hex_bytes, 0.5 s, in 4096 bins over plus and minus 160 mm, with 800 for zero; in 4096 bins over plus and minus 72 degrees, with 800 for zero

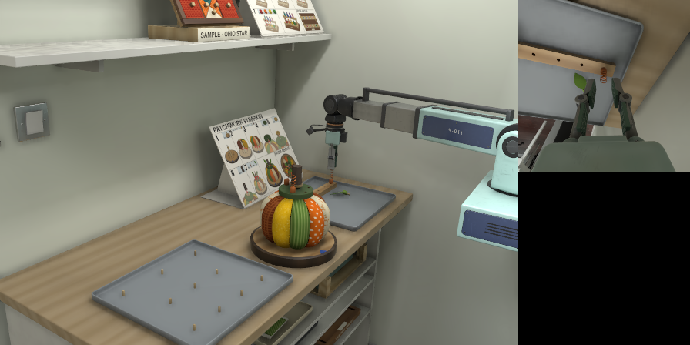R 289 563 1801, 0 100 -1, 33 1 94, 27. Base. Camera 661, 1 32 95, 100 -2 0

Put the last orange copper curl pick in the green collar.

7FC7FE9327FA804800B7E800800800
